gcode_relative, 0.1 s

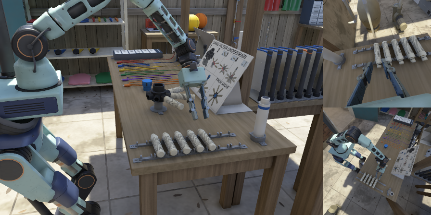R 594 -151 90, -1 -65 -76, -100 0 1, 34. Base. Camera 160 -967 534, 29 86 -42, 95 -31 2

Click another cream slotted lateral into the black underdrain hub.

G91 G1 X-0.1 Y-6.9 Z-5.3 A0.1 B0.0 C-0.9 S34.3
